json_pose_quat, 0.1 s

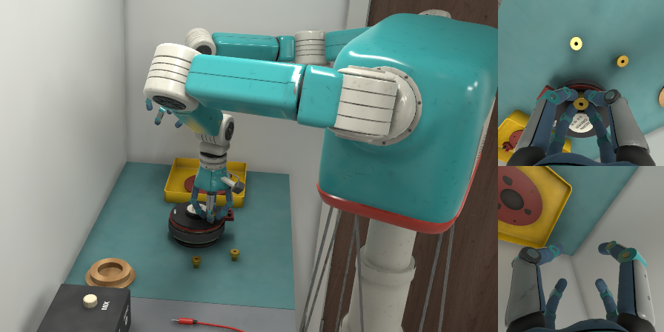R 646 -120 213, 40 11 -91, 89 18 42, 70, tips 0 -41 123, 42 0 123, 0 42 123, -41 0 123. L 397 65 88, -1 -1 -100, -40 92 0, 17, tips 0 15 123, 15 0 123, 0 -15 123, -15 0 123. Base. Camera -169 1128 801, 37 -82 -44, -90 -44 7
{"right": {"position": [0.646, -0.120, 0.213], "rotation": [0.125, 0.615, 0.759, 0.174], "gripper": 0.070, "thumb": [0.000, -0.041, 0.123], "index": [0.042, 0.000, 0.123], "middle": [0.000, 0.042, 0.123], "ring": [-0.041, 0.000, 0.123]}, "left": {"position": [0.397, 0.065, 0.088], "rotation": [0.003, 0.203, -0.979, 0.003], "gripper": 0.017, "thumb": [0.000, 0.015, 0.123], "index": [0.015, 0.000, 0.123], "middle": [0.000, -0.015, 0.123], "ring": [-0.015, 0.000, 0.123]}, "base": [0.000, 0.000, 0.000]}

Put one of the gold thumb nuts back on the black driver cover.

{"right": {"thumb": [0.000, -0.042, 0.123], "index": [0.042, 0.000, 0.124]}, "left": {"position": [0.397, 0.066, 0.087], "rotation": [0.002, 0.201, -0.980, 0.002], "gripper": 0.002, "thumb": [0.000, 0.009, 0.120], "index": [0.007, 0.001, 0.119], "middle": [-0.002, -0.006, 0.119], "ring": [-0.007, 0.001, 0.119]}}
